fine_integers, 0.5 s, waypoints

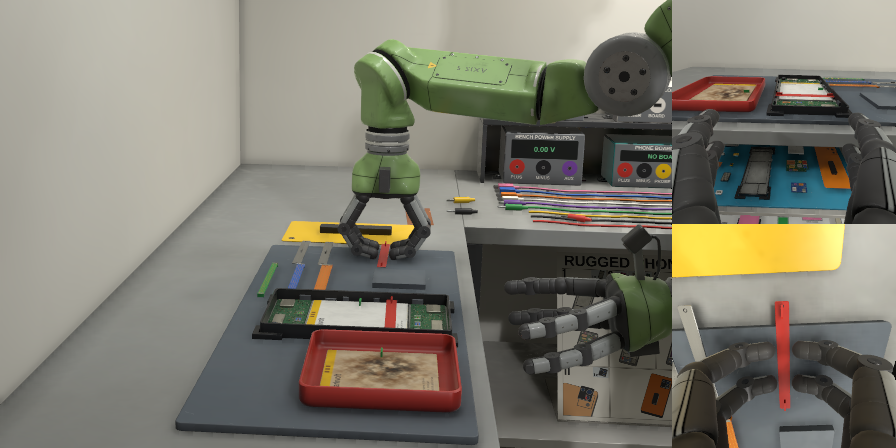R 463 -319 5, 0 -1 -100, -100 2 0, 15, tips 18 -15 130, 18 15 130, -18 15 130, -18 -15 130. L 302 4 27, 99 1 -17, 1 -100 0, 126, tips 18 74 147, 18 -74 147, -18 -74 146, -18 74 147. Base. Camera 428 1026 379, 7 -97 -24, -100 -8 1
46268,-31883,511,21987,-22399,76,1459,1819,-1521,13040,1842,1538,13038,-1842,1519,13019,-1842,-1483,13026,30220,380,2738,-23947,-83,-20207,12610,1840,7362,14699,1842,-7411,14672,-1842,-7393,14624,-1842,7422,14656,0,0,0

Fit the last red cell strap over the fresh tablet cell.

46222,-31818,241,21985,-22394,54,137,1819,-874,13073,1842,772,13073,-1842,929,13051,-1842,-899,13052,30239,385,2732,-23959,-92,-20204,12610,1840,7355,14702,1842,-7356,14685,-1842,-7363,14635,-1842,7381,14709,4,2,0
